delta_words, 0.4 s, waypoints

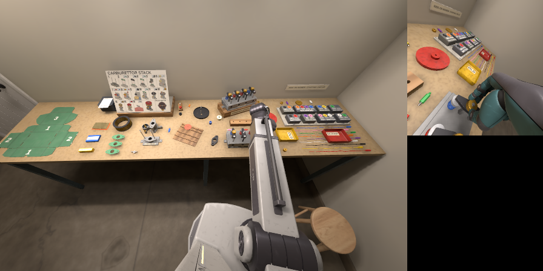R 397 704 538, 0 100 1, 100 0 4, 15, tips 10 33 121, 25 61 123, 7 64 123, -8 28 68, -17 30 59. Base. Camera 1678, 0 82 58, 100 0 0

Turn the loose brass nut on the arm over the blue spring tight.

R away 1 cw 5 close 15t514527487i497487495m498481491r500500496l500502498 B500500500
